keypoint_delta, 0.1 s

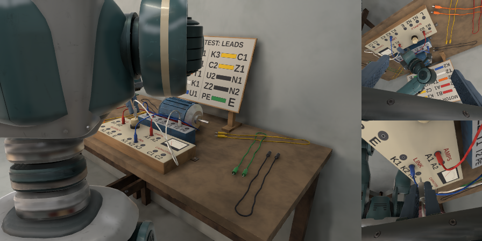R -169 307 875, 32 84 -43, 84 -4 54, 11. L -403 56 867, 43 85 30, -15 -26 95, 110. Base. Camera 456, 0 37 93, 100 0 0

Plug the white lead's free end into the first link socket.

R478540497512491493493493482 L500500500 B500500500
